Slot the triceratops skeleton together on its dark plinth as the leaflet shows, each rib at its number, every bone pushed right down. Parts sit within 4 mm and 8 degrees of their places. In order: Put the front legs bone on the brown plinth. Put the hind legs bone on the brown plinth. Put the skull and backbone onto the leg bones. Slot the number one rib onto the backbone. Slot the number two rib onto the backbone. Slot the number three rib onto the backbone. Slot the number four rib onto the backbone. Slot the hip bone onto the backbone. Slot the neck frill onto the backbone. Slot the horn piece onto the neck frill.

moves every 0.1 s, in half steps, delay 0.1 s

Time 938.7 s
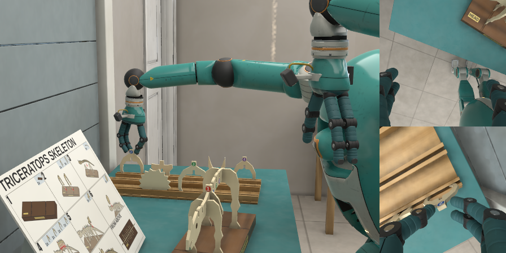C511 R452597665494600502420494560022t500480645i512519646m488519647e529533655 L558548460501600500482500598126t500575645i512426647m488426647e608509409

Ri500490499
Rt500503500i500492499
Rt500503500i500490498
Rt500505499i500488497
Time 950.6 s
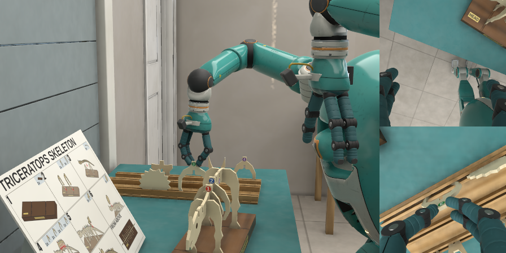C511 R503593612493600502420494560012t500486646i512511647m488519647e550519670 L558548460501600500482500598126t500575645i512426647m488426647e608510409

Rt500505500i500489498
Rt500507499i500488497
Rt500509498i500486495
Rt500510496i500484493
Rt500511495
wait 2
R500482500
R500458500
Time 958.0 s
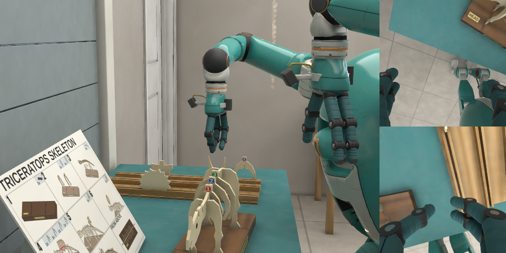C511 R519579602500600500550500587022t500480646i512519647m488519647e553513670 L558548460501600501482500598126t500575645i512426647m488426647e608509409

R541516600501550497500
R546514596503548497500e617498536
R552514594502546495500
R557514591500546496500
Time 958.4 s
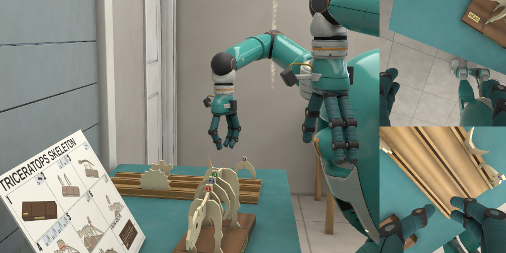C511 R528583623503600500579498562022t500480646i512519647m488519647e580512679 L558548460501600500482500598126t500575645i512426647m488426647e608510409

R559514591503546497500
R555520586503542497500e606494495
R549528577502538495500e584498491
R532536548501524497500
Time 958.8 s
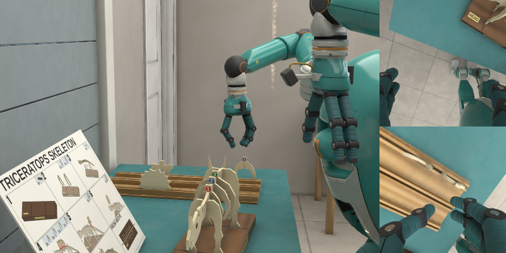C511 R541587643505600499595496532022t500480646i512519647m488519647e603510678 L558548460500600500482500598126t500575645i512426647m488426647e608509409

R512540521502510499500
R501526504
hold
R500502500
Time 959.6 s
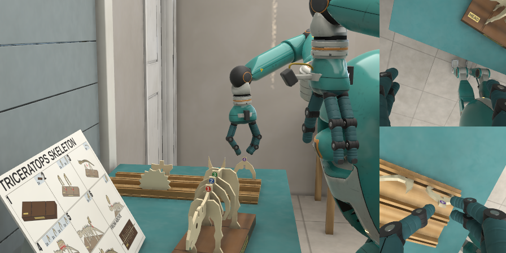C511 R544595647506600499597494525022t500480646i512519647m488519647e604509677 L558548460501600500482500598126t500575645i512426647m488426647e608509409

R503524501
R500522500
R498514501
hold
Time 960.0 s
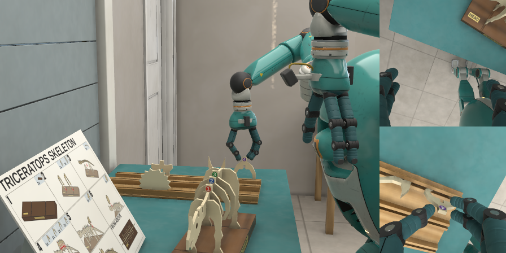C511 R544599647506600499597494525022t500480646i512519647m488519647e601509678 L558548460501600500482500598126t500575645i512426647m488426647e608509409

hold
hold
Rt500508500m500490500
hold
Rm500490499
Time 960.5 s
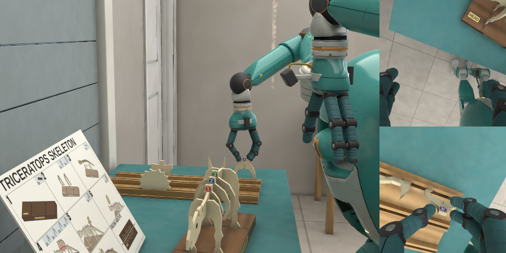C511 R544599647506600499597494525014t500485646i512519647m488513647e601509678 L558548460501600500482500598126t500575645i512426647m488426647e608509409

Rt500503499m500493498
Rt500503499m500490497
Rt500505497m500486495
Rt500507497m500486495
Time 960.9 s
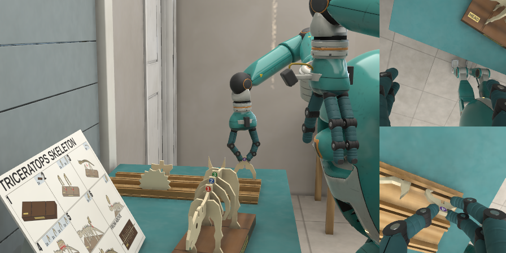C511 R544599647506600499597495525012t500485646i512519647m488509647e601509678 L558548460501600500482500598126t500575645i512426647m488426647e608509409

Rt500509496m500485493
Rt500511495m500484492
Rt500513494
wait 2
R500480500
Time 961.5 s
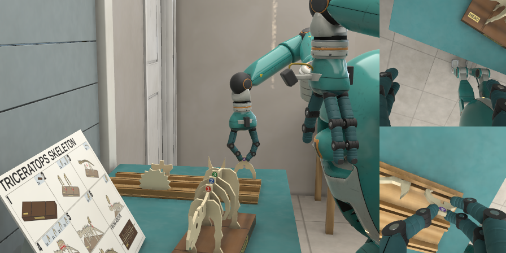C511 R544599647506600499597495525011t500486645i512519647m488509646e601509678 L558548460501600500482500598126t500575645i512426647m488426647e608509409

R499458498t500502500m500497499e516508498
R490444485t500503500m500494497
R475442469t500505500m500492496
R456452448499500498500t500508499m500489495
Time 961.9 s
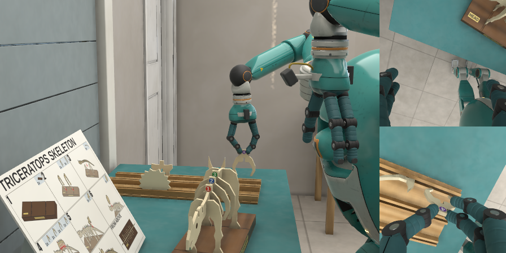C511 R542589645505600499597495525012t500485646i512519647m488509647e602510678 L558548460501600500482500598126t500575645i512426647m488426647e608509409

R443464430t500510498m500487494
R438468419t500512496m500485493
R443470415
R452470411500502500500
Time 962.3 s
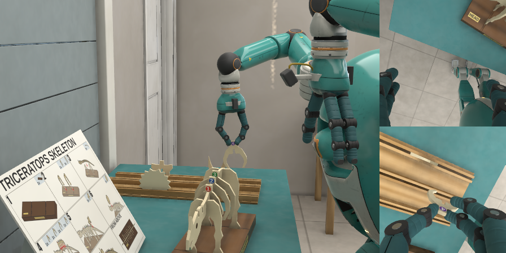C511 R530581630506600499597494525011t500486647i512519647m488509646e579511678 L557548460501600500482500598126t500575645i512426647m488426647e608509409

R462468408
R473466403
R483468401
R489468399e405494449
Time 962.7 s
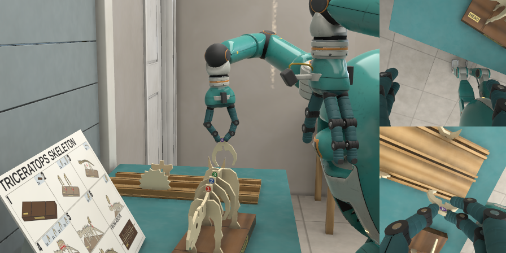C511 R523574609506600500597494524011t500486647i512519647m488509646e556512671 L558548460501600500482500598126t500575645i512426647m488426647e608509409

R489468399
R490466399497502499500
R491468400
R491468400
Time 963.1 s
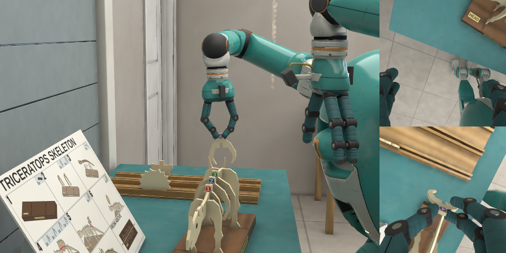C511 R520566586506600499597494523011t500486647i512519647m488509646e536509657 L558548460501600500482500598126t500575645i512426647m488426647e608509409

R490468399500500500500e434478414
R490468399
R490468399
R491468400
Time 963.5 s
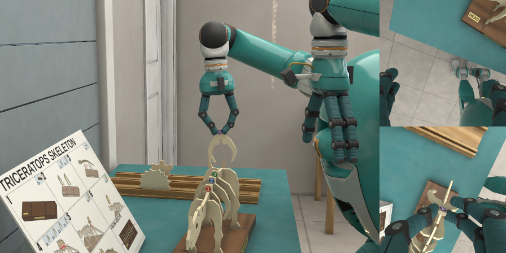C511 R518559564507600499597494523011t500486647i512519647m488509646e523505636 L558548460501600500482500598126t500575645i512426647m488426647e608509409

R490468399
R490476399498502501500
R491488400e483486408
R494524419
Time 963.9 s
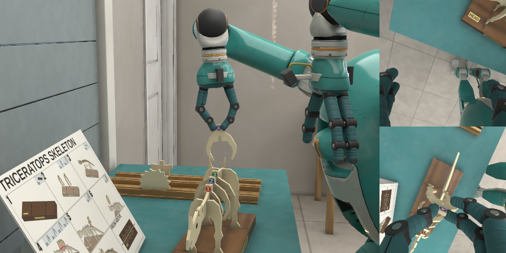C511 R516553542507600499597494522011t500486647i512519647m488509646e517502614 L558548460501600500482500598126t500575645i512426647m488426647e608509409

R495558444
R498564473
R499550492
R500528500
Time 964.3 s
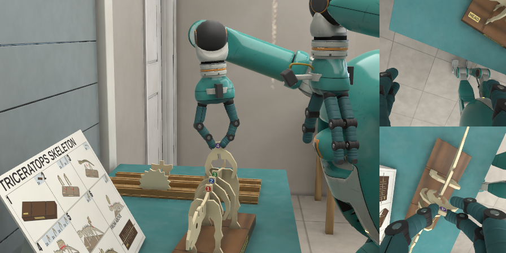C511 R515564531506600499597494522011t500486647i512519647m488509646e514507607 L557548460501600500482500598126t500575645i512426647m488426647e608509409

hold
hold
R500500500501500504500
R500500500502500506500
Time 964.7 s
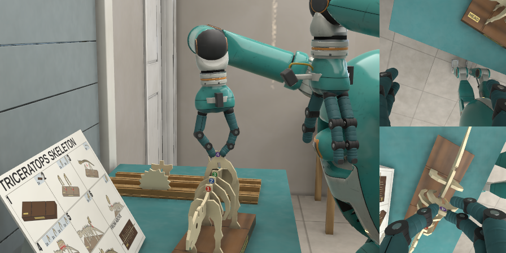C511 R515566531506600498597495522011t500486647i512519647m488509646e514508607 L558548460501600500482500598126t500575645i512426647m488426647e608509409

R502502499503502507500
R502502499503502507500
R502502499503500507500
R502502499503500507500
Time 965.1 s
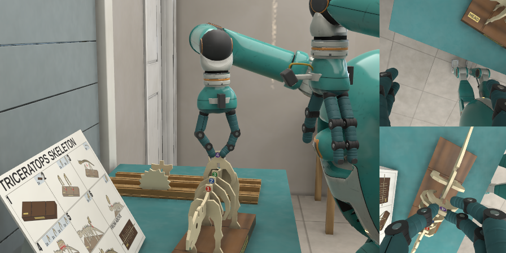C511 R515566531500600500598500521011t500486647i512519647m488509646e514506605 L558548460501600500482500598126t500575645i512426647m488426647e608509409

R502502499503502507500
R502502499503502507500
hold
hold
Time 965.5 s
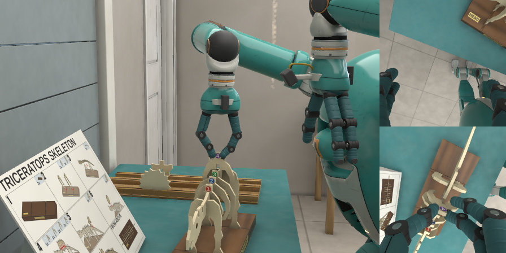C511 R516567531495600503598504520011t500486647i512519647m488509646e514505604 L558548460501600500482500598126t500575645i512426647m488426647e608509409

hold
R498504501501498502500
R498510501
R500514500
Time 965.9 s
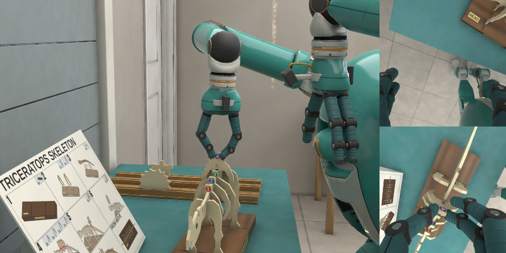C511 R515568531494600503598505521011t500486647i512519647m488509646e514505604 L558548460501600500482500598126t500575645i512426647m488426647e608509409

R500516500
R500520500
R501526502
R501528502
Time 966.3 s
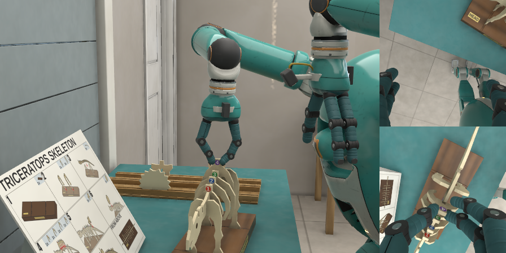C511 R515572531494600503598505521011t500486647i512519647m488509646e514508604 L558548460501600500482500598126t500575645i512426647m488426647e608509409

R502524499
R500514500t500502497m500495499
R500504500t500504495m500493498
Rt500503495m500490497
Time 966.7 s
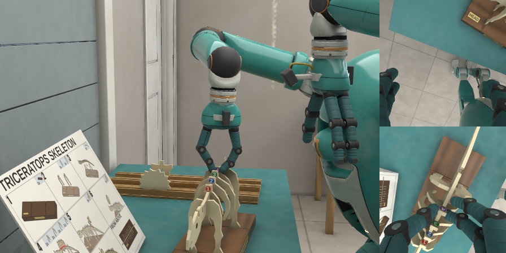C511 R516575531494600503598505521012t500485646i512519647m488509646e513509604 L558548460501600500482500598126t500575645i512426647m488426647e608509409

Rt500507494m500488496
Rt500509495m500486495
Rt500513496m500486494
Rt500502501m500496498
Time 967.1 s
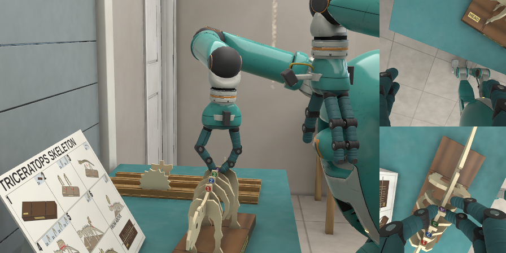C511 R516575531494600503598505521011t500485644i512519647m488508646e513509603 L558548460501600500482500598126t500575645i512426647m488426647e608509409

Rt500500501m500498499
Rt500498499i500501500m500500499
R498500501t500498499i500503500m500502500
R498498501t500497499i500504500m500503500
